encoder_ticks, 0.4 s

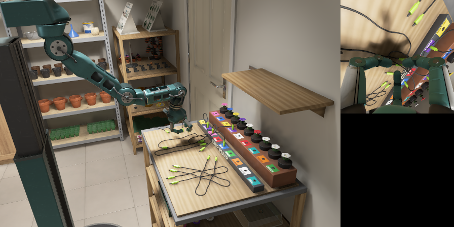R joints -3 37 54 7 -106 7, 613 48 93, 43 6 -90, 90 -9 43, 26, tips 0 -21 136, 19 11 137, -18 11 137. Torso joints 823. Base. Camera 206 -1185 808, 23 87 -43, 96 -28 -5
2010,2473,2667,2126,844,2126,26,0,-21,136,19,11,137,-18,11,137,823,0,0,2048

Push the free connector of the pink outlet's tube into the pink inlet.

1979,2538,2492,1965,764,1891,26,0,-21,136,19,11,137,-19,11,137,823,0,0,2048
